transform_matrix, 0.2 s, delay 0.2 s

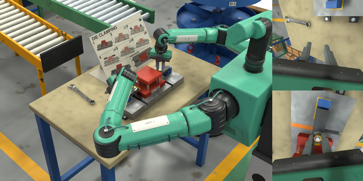R 614 -116 111, 0 0 -100, -93 -37 0, 19. L 614 278 155, 57 2 -82, -80 22 -55, 34. Base. Camera -400 1186 1245, 53 -58 -62, -74 -67 -1
right matrix: 0.373 -0.928 -0.004 0.614 -0.928 -0.373 -0.003 -0.116 0.001 0.005 -1.000 0.111; gripper: 0.019
left matrix: -0.173 -0.801 0.573 0.614 -0.974 0.225 0.020 0.278 -0.145 -0.555 -0.819 0.155; gripper: 0.034
base: 0.000 0.000 0.000

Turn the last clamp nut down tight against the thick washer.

right matrix: 0.356 -0.934 0.001 0.615 -0.934 -0.356 0.002 -0.115 -0.002 -0.002 -1.000 0.111; gripper: 0.034
left matrix: -0.173 -0.801 0.573 0.614 -0.974 0.225 0.019 0.278 -0.144 -0.555 -0.819 0.155
